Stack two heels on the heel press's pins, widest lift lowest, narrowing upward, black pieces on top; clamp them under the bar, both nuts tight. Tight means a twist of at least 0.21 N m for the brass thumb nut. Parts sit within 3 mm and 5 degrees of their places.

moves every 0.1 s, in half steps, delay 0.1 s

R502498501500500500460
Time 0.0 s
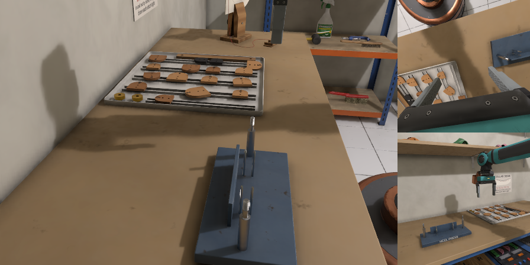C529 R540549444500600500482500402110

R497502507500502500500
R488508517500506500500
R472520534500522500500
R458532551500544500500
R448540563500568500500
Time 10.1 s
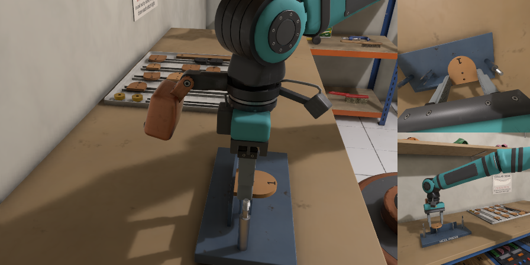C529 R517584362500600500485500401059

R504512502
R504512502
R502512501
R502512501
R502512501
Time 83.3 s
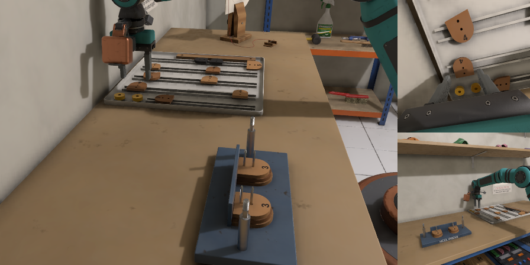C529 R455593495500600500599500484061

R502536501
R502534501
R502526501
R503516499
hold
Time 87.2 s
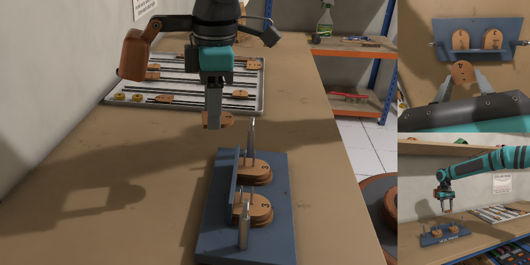C529 R508571381500600501500501400050

R555544384498526499500
R539562421498516499500
R524564456
R513546481
hold
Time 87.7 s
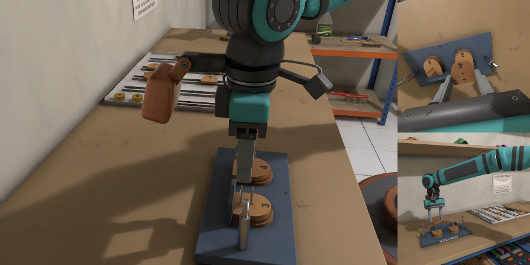C529 R517580362500600501485501401050

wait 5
R501498503
hold
hold
R503498503
R503500503
R503502503499502502500
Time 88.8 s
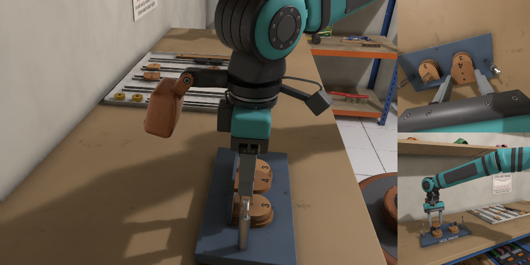C529 R517583361500600500485500401050

R504506502
R502510501
R502510501500500500500
R502512501
R502512501
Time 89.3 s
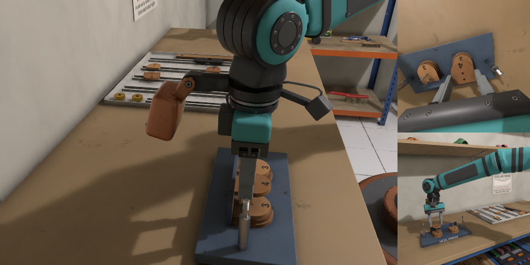C529 R517585361500600500484500401050

R504512502
R504512502
R504512502
R501512503
R501512503
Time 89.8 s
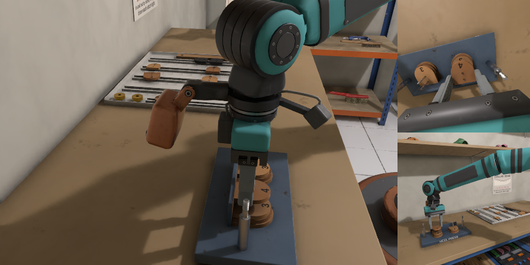C529 R518588361500600500484500401050

R501512503
R502512501
R502512501
R502512501
R502512501
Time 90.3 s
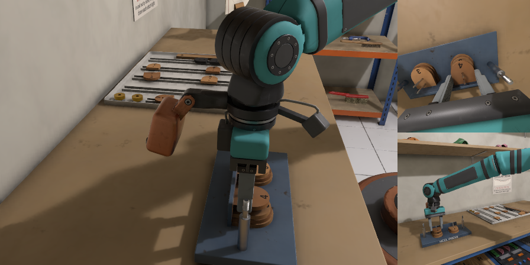C529 R517591361500600500484500401050

R504508502
hold
hold
R501498503
hold
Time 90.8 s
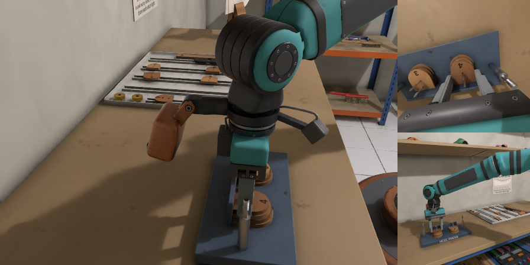C529 R517593361500600500484500401050

hold
R501498503500500500511
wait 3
R502488501
R502472501
R503442503
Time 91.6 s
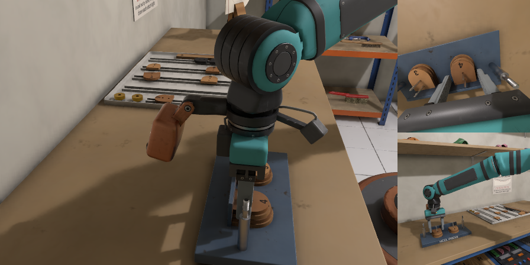C529 R517592362500600500484500401061

R501406507500502500500
R493388532500508500500
R479388572500516500500
R464416617500524500500
R452450649500530500500
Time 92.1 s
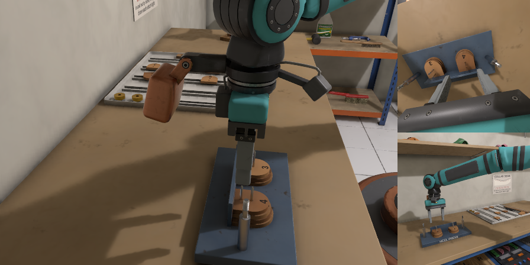C529 R515575368500600500479500402061

R446478667500534500500
R446492673500536500500
R444496676502540501500
R444498676502542501500
R444498676502544501500
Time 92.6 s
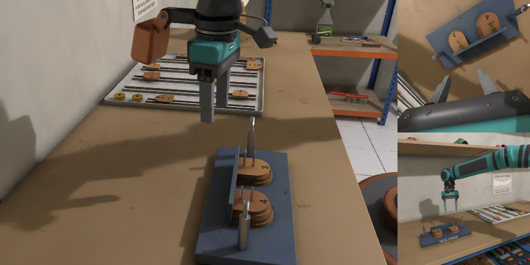C529 R504570401500600499455499410061

R444498676502546501500
R444498676502548501500
R442500676502550501500
R444500676502550501500
R444498676502550501500
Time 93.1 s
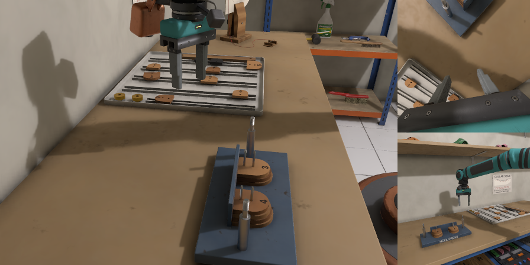C529 R492570436500600499429500430061

R444498676502548501500
R442500676502548501500
R442502676502546501500
R442508676503546499500
R444514676503544499500
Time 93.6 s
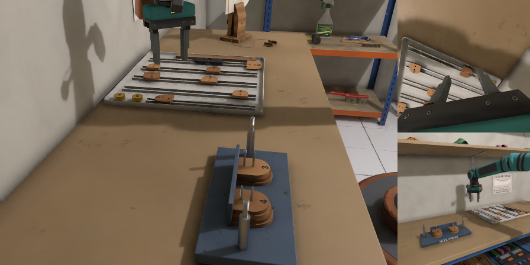C529 R480570471500600499409500458061

R443520674502542501500
R444532672502538501500
R446544668502536501500
R451564651502530501500
R458582626502526501500
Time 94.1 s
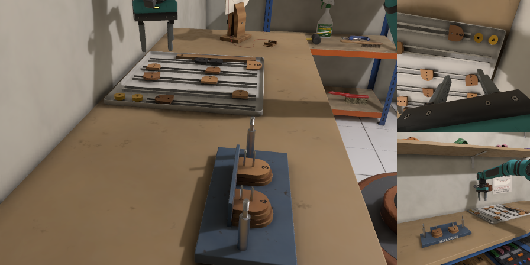C529 R469576506500600500401500485061

R471586590502518501500
R483576554
R491554525
R499528506500502500500
R500512500
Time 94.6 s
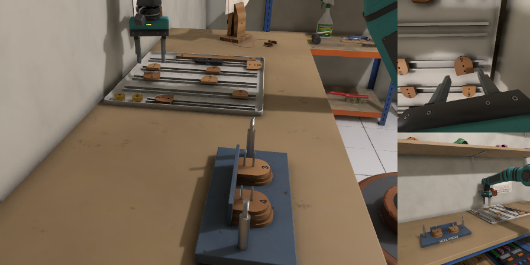C529 R463591521500600500400500495061

hold
hold
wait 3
R502498496
hold
R502498495
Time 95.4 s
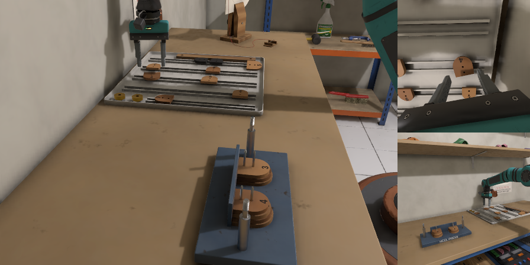C529 R463592521500600500400500495061

R502496496
hold
hold
hold
R503514499
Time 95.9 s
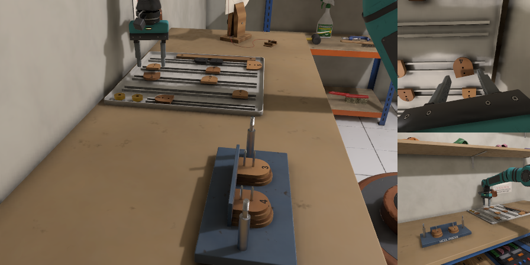C529 R463592520500600500400500495061

R503528499
R503538499
R501534498
R501524498
R501516498
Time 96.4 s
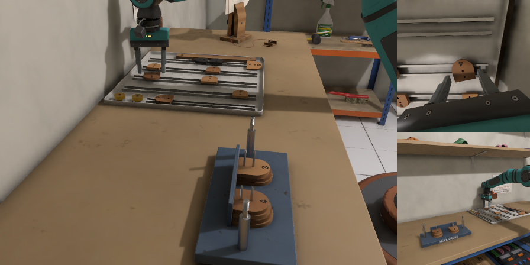C529 R463599520500600500400500495061

hold
hold
hold
hold
R503498499502500501484
hold
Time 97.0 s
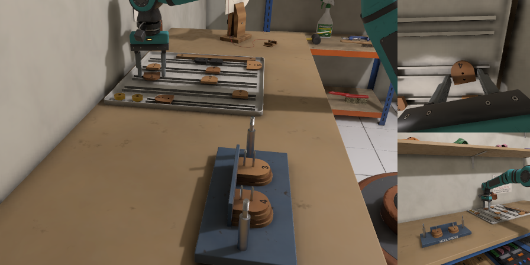C529 R463600520500600500400500495053

hold
R500498500500500500491
R500488500
R500472500
R506442492500496500500
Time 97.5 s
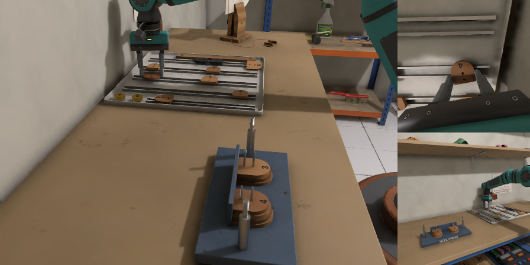C529 R463599520500600500400500495050

R513408475500490500500
R526388446500482500500
R540384408500474500500
R555398376500466500500
R565420352500460500500
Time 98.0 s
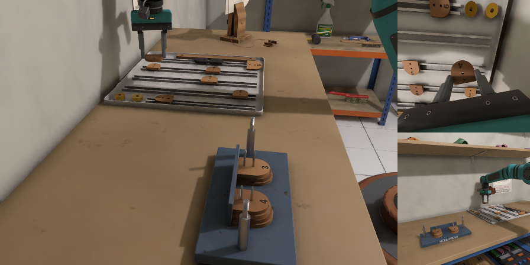C529 R468580508500600500402500482050

R570442341500454500500
R572460335498450499500
R574472332498448499500
R575482330498446499500
R578488329498444499500
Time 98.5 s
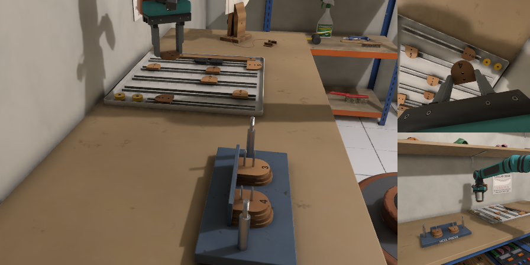C529 R483571476500600501413500450050

R578494329498442499500
R575496330498442499500
R575498330497442501500
R575498330497444501500
R577498331498446499500
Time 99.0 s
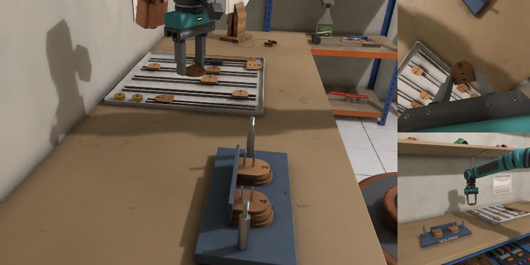C529 R498570441500600501440500420050

R577498331498448499500
R575500330498450499500
R575500330498454499500
R575500330498458499500
R569516343498466499500
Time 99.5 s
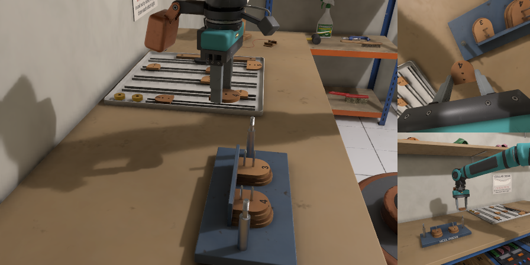C529 R513571406500600501471501404050

R559544366498472499500
R543562403498482499500
R525568443
R511552474
R505530493
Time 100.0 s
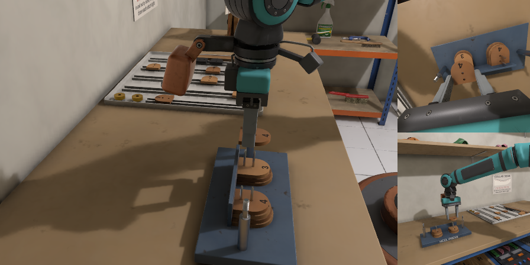C529 R521581387500600501484501401050

hold
hold
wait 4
R502496505
hold
hold
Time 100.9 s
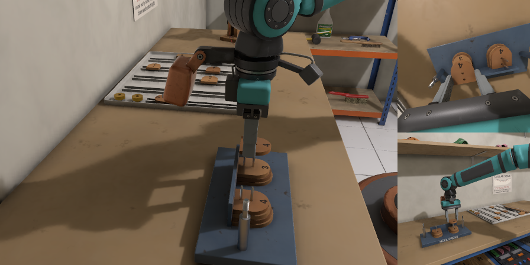C529 R521583387500600500484500401050

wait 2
R502500501
R502502501
R502504501
R502508501
R502510501
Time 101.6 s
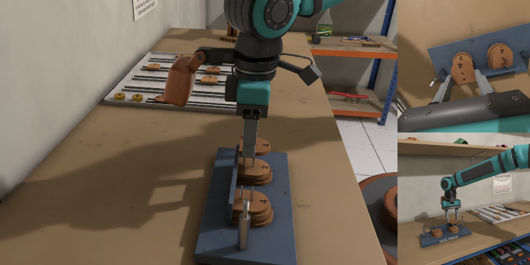C529 R521583387500600500484500401050

R502512501
R502512501
R504512502
R504512502
R504512502
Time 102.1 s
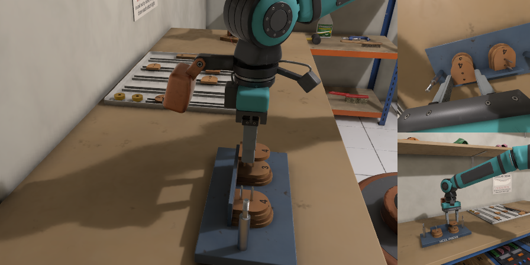C529 R521587387500600500484500401050

R502510501
R501510503
R501510503
R501512503
R502512501
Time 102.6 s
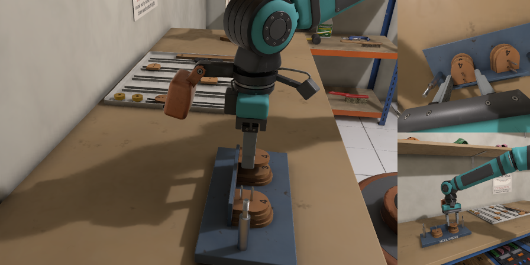C529 R521589387500600500484500401050

R502512501
R504512502
R504512502
R504510502
hold
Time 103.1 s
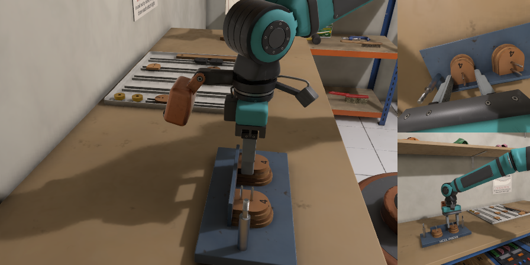C529 R522592387500600500484500401050

hold
R502496501
hold
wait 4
R501498503499500502510
R501498503499500502508
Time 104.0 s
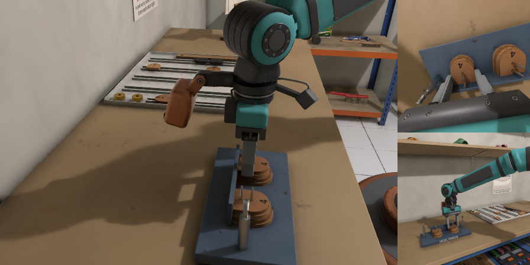C529 R522593387500600500484500401059

hold
hold
R502488501
R502472501
R501444503500498500500
R501410507500496500500
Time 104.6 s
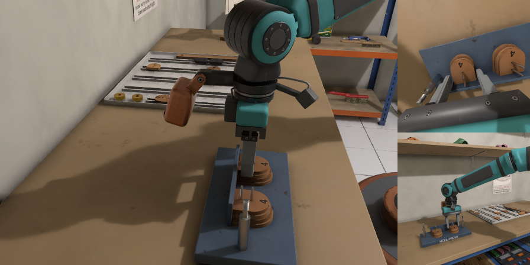C529 R521591387500600500484500401058

R500392530500488500500
R495390572500476500500
R490414618500462500500
R485448653500452500500
R483476672500444500500
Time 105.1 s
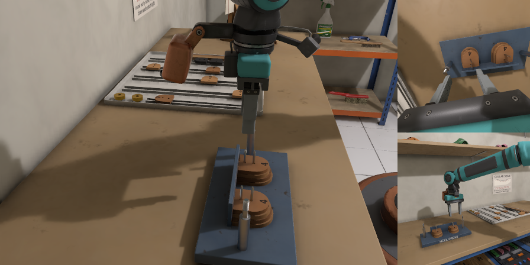C529 R520572399500600500499500400058

R482492680500438500500
R483496683500434500500
R483498683502430501500
R482500684502426501500
R482500684502424501500
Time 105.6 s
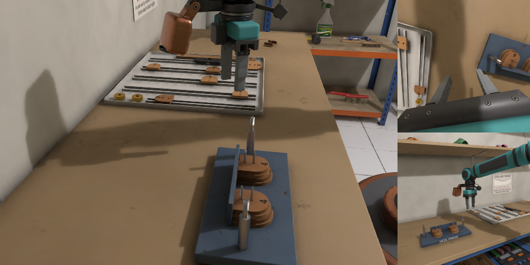C529 R516570435500600499542499409058

R482502684502424501500
R482504684502426501500
R483512683502428501500
R481518682503432499500
R482532680503436499500
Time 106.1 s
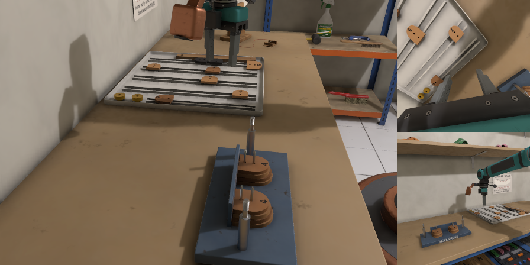C529 R512572472500600499582500443058

R482544676503440499500
R484564661502446501500
R487582634502456501500
R492588597502468501500
R497580557
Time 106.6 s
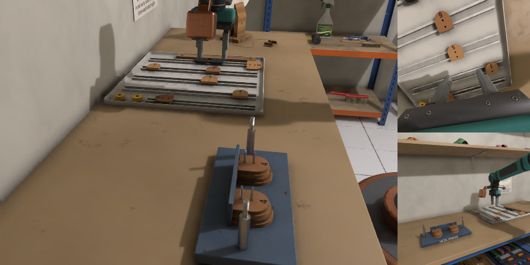C529 R508583504500600499598500478058

R499558528
hold
hold
hold
hold
